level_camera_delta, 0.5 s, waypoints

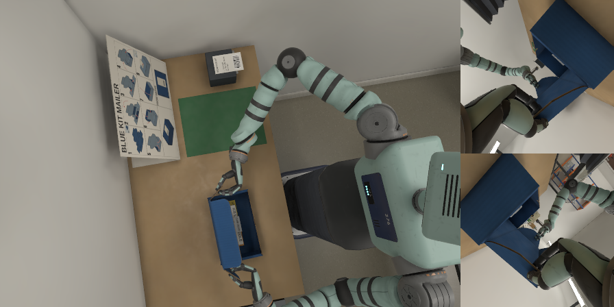R -16 1034 36, -80 0 -60, 60 0 -80, 0, tips 12 30 103, 15 41 103, 3 43 103. L 27 1035 -226, -95 1 32, -32 0 -95, 0, tips 12 -28 103, 17 -39 102, 4 -41 103. Base. Camera 1209, 2 99 16, 100 -2 0

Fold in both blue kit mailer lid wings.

R530514476500536500500t503516494i502491495m500497499 L521514532500463500500t502484494i499508497m501505497 B500500500
